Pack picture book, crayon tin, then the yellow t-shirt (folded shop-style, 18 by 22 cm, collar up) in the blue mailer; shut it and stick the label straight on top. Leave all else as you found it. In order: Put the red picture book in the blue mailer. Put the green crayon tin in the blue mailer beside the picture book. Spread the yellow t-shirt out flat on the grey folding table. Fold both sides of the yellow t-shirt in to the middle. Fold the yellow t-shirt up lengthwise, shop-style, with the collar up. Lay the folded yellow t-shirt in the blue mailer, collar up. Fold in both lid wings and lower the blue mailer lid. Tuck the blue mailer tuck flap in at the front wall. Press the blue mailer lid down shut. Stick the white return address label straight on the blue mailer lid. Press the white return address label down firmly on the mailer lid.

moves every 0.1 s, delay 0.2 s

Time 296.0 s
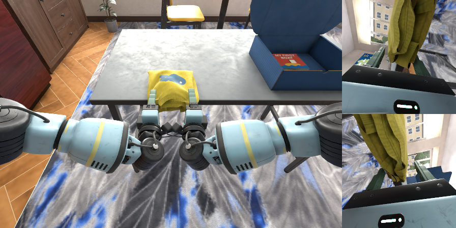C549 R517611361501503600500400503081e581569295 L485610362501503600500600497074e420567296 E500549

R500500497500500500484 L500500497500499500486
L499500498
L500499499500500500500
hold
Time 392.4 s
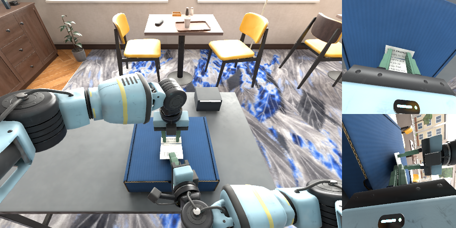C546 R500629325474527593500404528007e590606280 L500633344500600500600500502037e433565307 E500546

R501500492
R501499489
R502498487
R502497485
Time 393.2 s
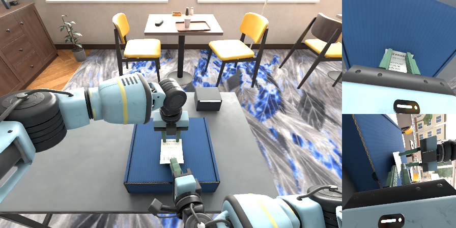C546 R501628317474527593500404528012e591608277 L500634344500600500600500502037e433565307 E500546

hold
hold
R506495500500497500505 L500501500
R514490500501495501514
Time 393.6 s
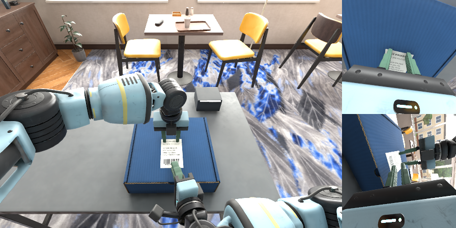C546 R501627315474527593500404528012e591608277 L500633344500600500600500502037e433565307 E500546

R523487500501493502500 L500502500
R529487501500490503507
R535488503501489503500e555463487 L500503500
R539490505502489503507
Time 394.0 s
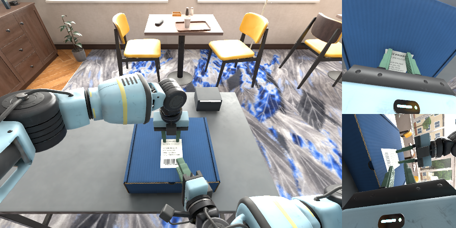C546 R507624315468526591500404527026e601604276 L500634344500600500600500502037e433565307 E500546

R540492509502489503500 L500504500
R540494511501489503507
R539495512502489503500
R538497514502489503506
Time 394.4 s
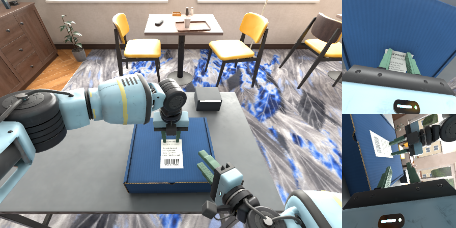C546 R523619317452523585500403526041e624587267 L500634344500600500600500502037e433565307 E500546

R537498516502490503500
R535500518501491503505e515480478 L500504500
R531501519501492502500e509485487
R526501518501493502500e505490493
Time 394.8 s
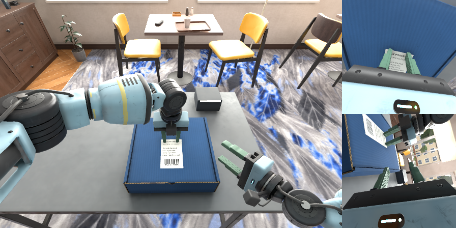C546 R540618322439518577500403523054e637574253 L500634344500600500600500502037e433565307 E500546

R520502514500494502500e503492498
R514501511500495501500e501495501
R506501506
hold
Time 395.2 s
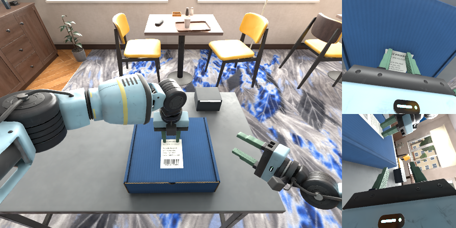C546 R553619330431516571500403522059e640569249 L500634344500600500600500502037e433565307 E500546

hold
hold
hold
L500499500
L500495499
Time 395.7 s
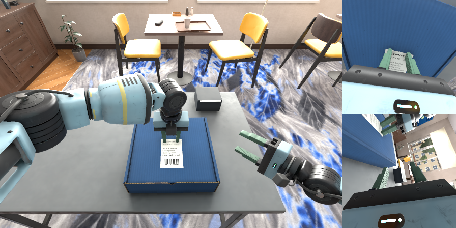C546 R554619331429516569500403523059e640568249 L500634344500600500600500502037e433565307 E500546

R500500500 L501492493
L501494486e494493500
L500500483
L499504484
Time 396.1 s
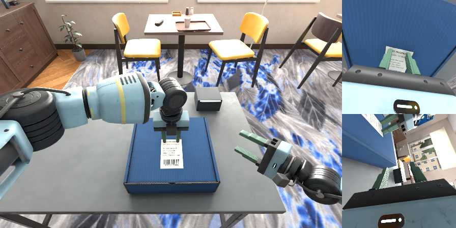C546 R554619331429516569500403522059e640568249 L500632342500600500600500502037e432564307 E500546

L500508490
L500507497
L500506499
L500504500
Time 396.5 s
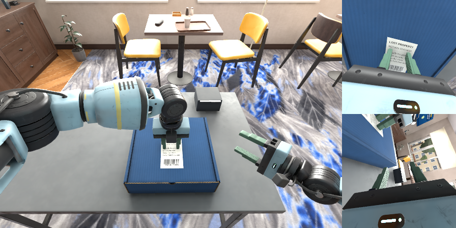C546 R554619331429516569500403523059e640568249 L500634337500600500600500502037e430564307 E500546

hold
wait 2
L500499500
L500495499
L500493492
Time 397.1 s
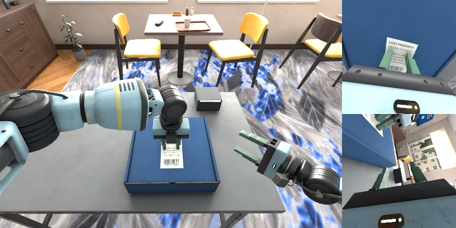C546 R554619331429516569500403522059e640568249 L500634337500600501600500502037e430565307 E500546

L500494485
L500500482
L500504483
L500507489
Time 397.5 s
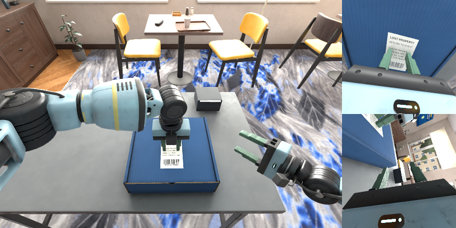C546 R554619331429516569500403522059e640568249 L500632333500600500600500502037e428564307 E500546

L500507497
L500506500
L500504500
hold
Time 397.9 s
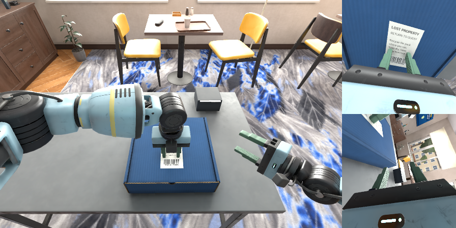C546 R554619331429516569500403522059e640568249 L500634329500600500600500502037e427565306 E500546

hold
hold
L500499500
L500495499e500494502
L500493493
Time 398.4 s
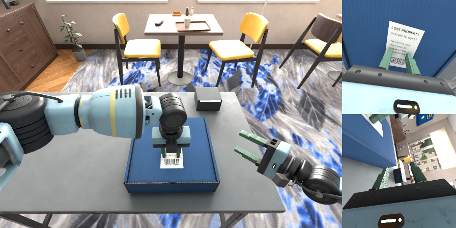C546 R554619331429516569500403523059e640568249 L500634329500600501600500502037e427565307 E500546

L500494485
L500499482
L500505483
L500508489
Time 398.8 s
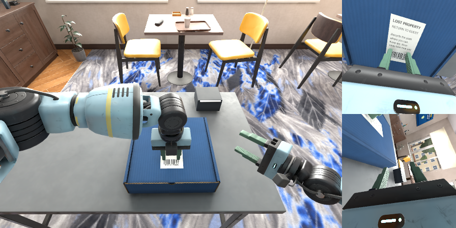C546 R554619331429516569500403522059e640568249 L500632324500600501600500502037e426563307 E500546

L500507497
L500505500
L501504500
hold
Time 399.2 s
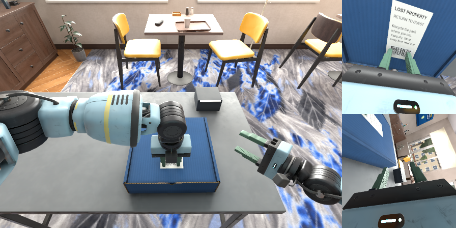C546 R554619331429516569500403522059e640568249 L500634321500600500600500502037e425565306 E500546

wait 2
L500499500
L500494501
L501487504
L501483507
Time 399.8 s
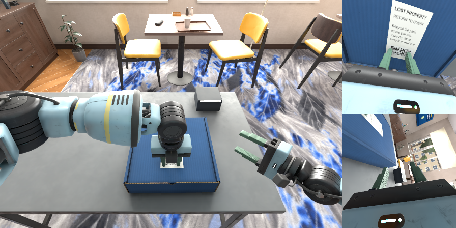C546 R554619331429516569500403523059e640568249 L500634321500600501600500502037e425565306 E500546

L500484514
L500487518
L500492514
hold
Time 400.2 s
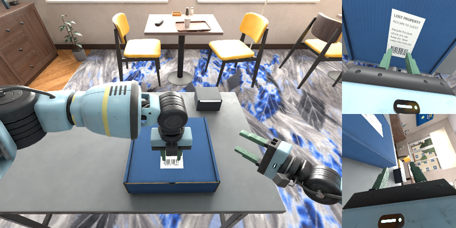C546 R554619331429516569500403522059e640568249 L500628324500600500600500502037e425562307 E500546

hold
hold
L500507502500500500489e502500500
L500514504500500500475
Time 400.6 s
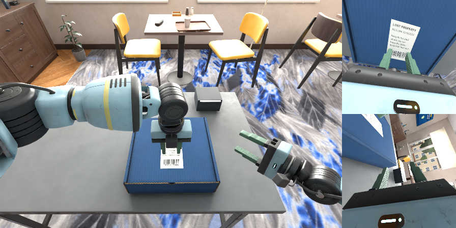C546 R554619331429516569500403522059e640568249 L500626327500600500600500502037e426561307 E500546

L500516503
L499514502
L499512501
L500509501
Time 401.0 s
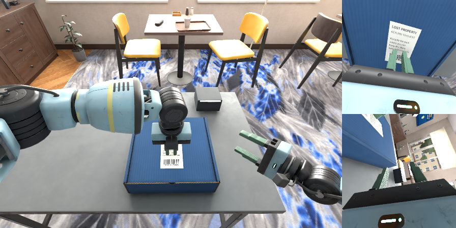C546 R554619331429516569500403523059e640568249 L500630329500600500600500502012e427563307 E500546

L501505502
L501502504
L500501505
L500501506
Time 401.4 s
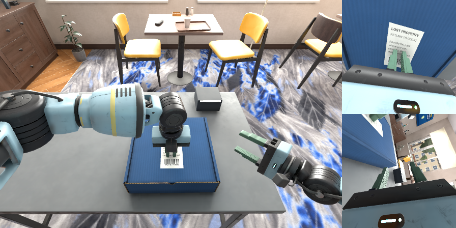C546 R554619331429516569500403522059e640568249 L500634329500600500600500502012e427565307 E500546

L500501507
L500501506
L500501504
hold
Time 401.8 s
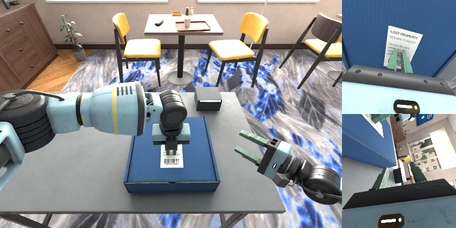C546 R554619331429516569500403522059e640568249 L500634332500600500600500502012e428565307 E500546

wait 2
L500503500
hold
L500504499
L500505499
hold
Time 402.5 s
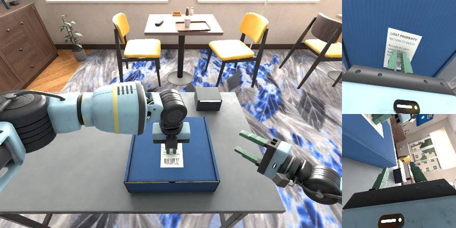C546 R554619331429516569500403522059e640568249 L500634333500600501600500502012e428565307 E500546

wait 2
L500500499
L500496498
L500492490
L500492481e494493500
L500499477
